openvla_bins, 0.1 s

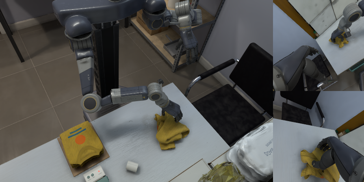R 185 132 1182, -7 59 80, 99 15 -3, 52, tips 15 13 124, 21 80 125, 4 81 125, -12 81 122, -28 83 109. L 249 -191 1145, -7 59 80, -45 -74 51, 96, tips 15 12 123, 21 -106 124, 4 -106 125, -13 -107 122, -28 -104 102. Base. Camera 1070, 7 -59 -80

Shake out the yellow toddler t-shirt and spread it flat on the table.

128 130 130 128 128 128 138 128 128 128 128 128 128 128 128 128 128 128 128 128 128 128 128 128 128 128 128 128 255 128 128 128 128 128 128 128 128 128 128 128 128 128 128 128 128 128 128
